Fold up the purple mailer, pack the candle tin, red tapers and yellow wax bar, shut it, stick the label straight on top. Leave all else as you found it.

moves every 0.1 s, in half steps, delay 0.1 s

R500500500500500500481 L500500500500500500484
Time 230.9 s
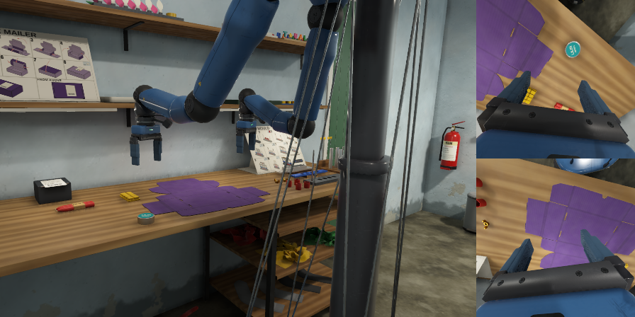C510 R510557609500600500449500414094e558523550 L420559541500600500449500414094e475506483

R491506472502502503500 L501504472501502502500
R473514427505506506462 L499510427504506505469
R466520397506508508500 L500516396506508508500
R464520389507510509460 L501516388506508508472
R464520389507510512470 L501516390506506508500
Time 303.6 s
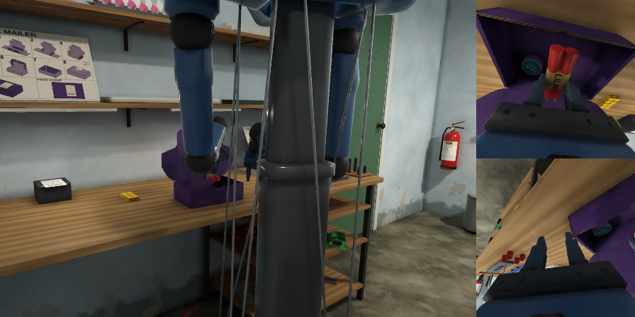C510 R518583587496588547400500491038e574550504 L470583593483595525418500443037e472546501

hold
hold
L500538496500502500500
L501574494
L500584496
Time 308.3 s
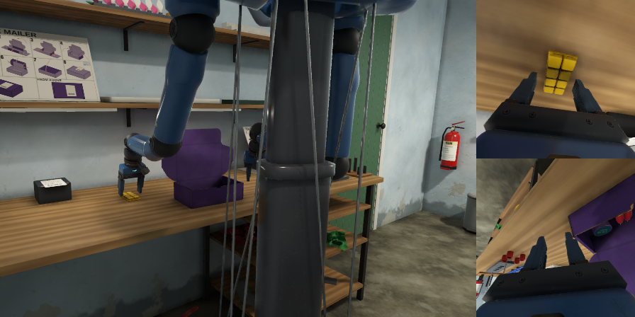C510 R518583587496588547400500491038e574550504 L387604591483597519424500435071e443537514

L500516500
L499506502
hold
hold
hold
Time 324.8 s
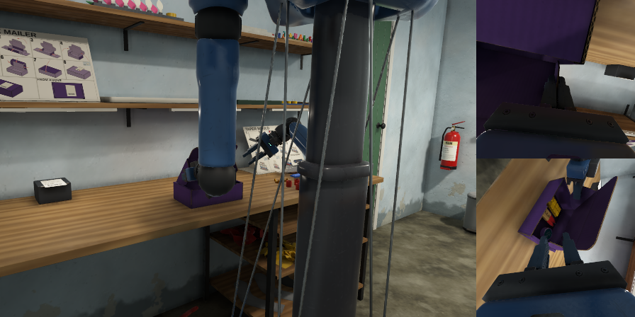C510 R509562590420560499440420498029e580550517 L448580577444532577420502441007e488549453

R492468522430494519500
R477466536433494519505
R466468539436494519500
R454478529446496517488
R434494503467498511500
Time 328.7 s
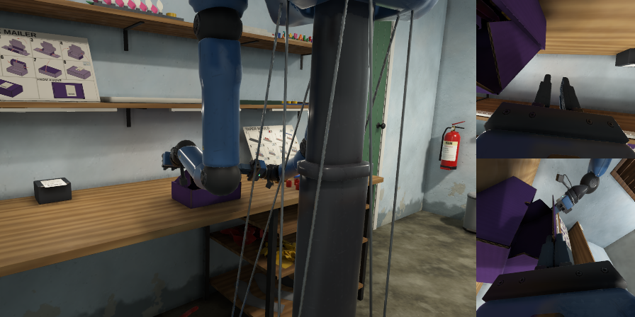C510 R496573591411480458543433440006e568540554 L430569579460543581409486462016e486550462

L494512577471536512496
R501500498 L516522564466544515500
L535530551459550517497
L542536547456552517500
L540538545456552517500
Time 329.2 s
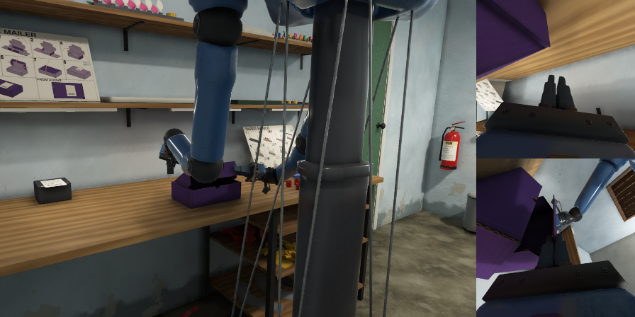C510 R496574592412479457547440435006e567539556 L431573596481562576405470501008e477547480

L539538544456554517500
L540536543457554519492
L541536538459550517500
R501500498503500500530 L545536534463546515500
L558538521472532510500
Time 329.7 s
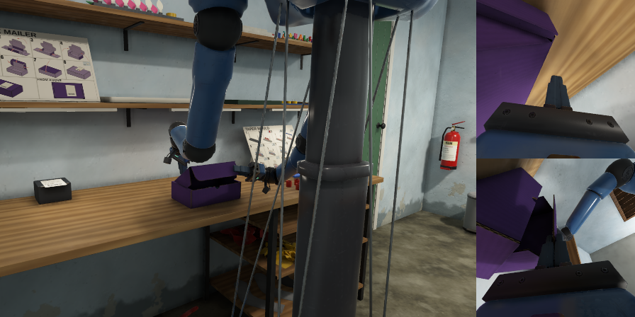C510 R495574592412479457547440435006e567539556 L444585610501589546429469563000e470534509

L572542509485518505500
L550528501495508503500
L518508497
hold
R495500503
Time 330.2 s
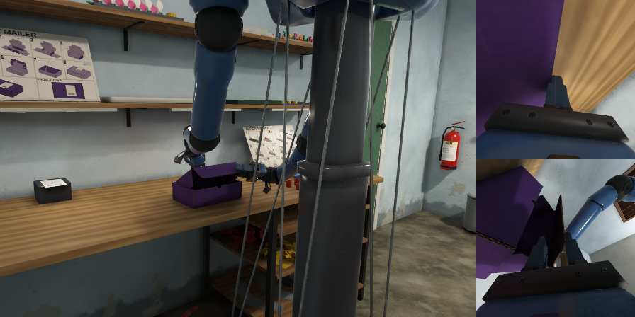C510 R496574591412479456547441434036e567539555 L455591612502593537439472574000e473532513

L504506498
hold
hold
R534500513488502487500
R567500521478504476494
R563498507487508473500 L503504497498500499500
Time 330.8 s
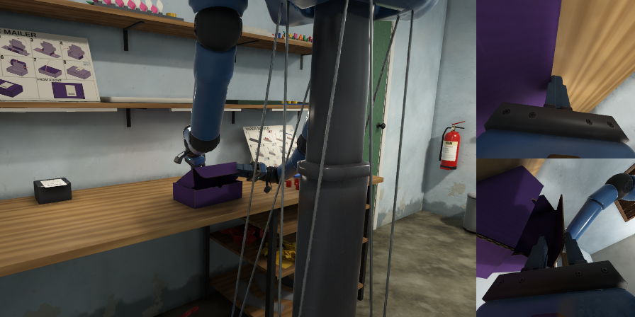C510 R501574593411483459541434437036e572542551 L455592612503593536439473574000e474532513

R539494489502514473500 L501500498
R525492480509516474500
R522490474514518472500
R519488469520520467494
R519486466526522464488
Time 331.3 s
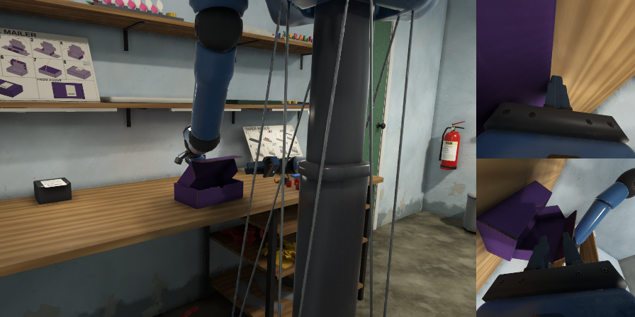C510 R510573590405506470516429432030e578548531 L455592612503593536439474575000e473532514

R514482462528526461500
R504480459529528457494
R477480459530528457500
R449480464530526457496
R440480469527524460500
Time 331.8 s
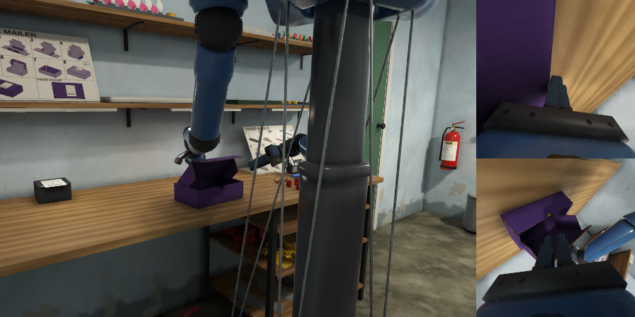C510 R509568578414551504469455417006e586548500 L455592611503593536439473574000e473532513

R439482473526522464500
R440482475524522466494
R440480475523522467500
R441480473523522467500
R457486479518516476500
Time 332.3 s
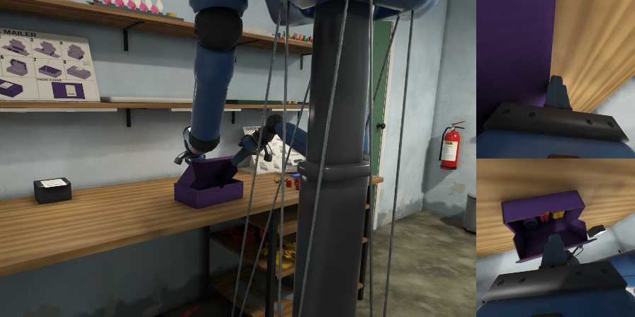C510 R493563571440572535441490420000e588549510 L455592612503593536439473574000e473532513

R481492491
R496498499501502498500
hold
hold
hold
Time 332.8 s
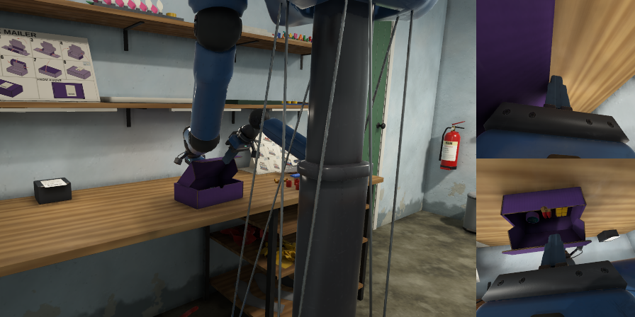C510 R488561569448574543436500423000e585550512 L455592612503593536439473574000e473532513

hold
R500490516500490497500 L498500496500492500500
R501482533497482495500 L499500492500486500500
R500484534497482495500 L501500490500482500500
R498490527498486496500 L501500493502484501500
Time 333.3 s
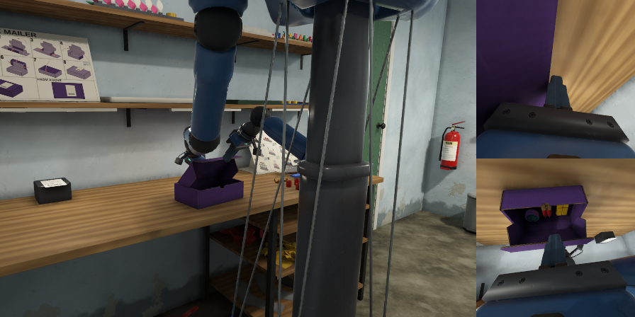C510 R489559573446576537443500418000e580550514 L455592610501593536434474570000e474533512

R494500519 L501500496502490501500
R492512509500498500500
R496530502503498505500
R501548498506500511500
R503556500509500513500
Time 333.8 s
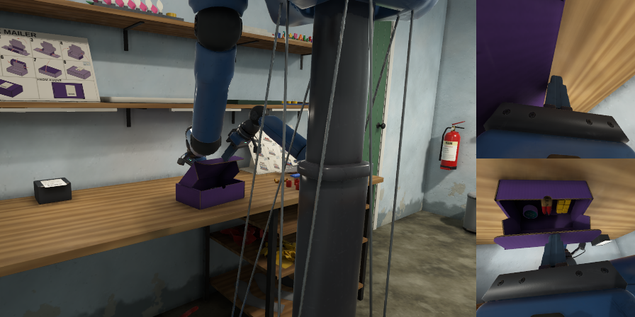C510 R487562577444576534448500415000e580550515 L455592610498593536430473566000e475534511

R497554503509500513500 L499500502
R491550511508500512500 L495512509
R486546517506500511500 L491522516
R487538521502500504500 L495526515
R489530522497500497500 L498528509
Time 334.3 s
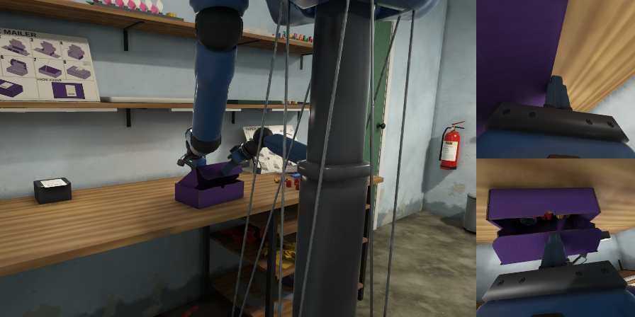C510 R486576578436566540448500415000e588549509 L454593611498593537430472565000e474532513

R490526521495502493500 L500528506
R491528516495502490500 L502526504
R493528508494500489500 L505524504
R500526500494500489500 L505526504
R504524495494500489500 L503528505
